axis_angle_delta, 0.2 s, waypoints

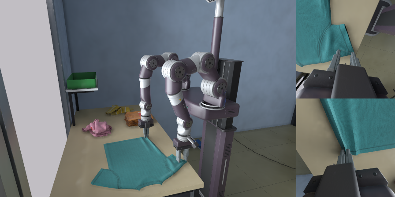R 352 -95 22, -1 0 -100, 100 5 -1, 5. L 235 220 31, 1 0 -100, -100 -6 -1, 33. Base. Camera 644 975 639, -26 -92 -30, -96 28 0

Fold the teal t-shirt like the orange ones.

right position: 0.0 0.0 0.0; gripper: 0.7
left position: 0.0 -0.2 -0.6; rotation: 0.05 -0.29 0.96 0.1
base: 0.0 0.0 0.0
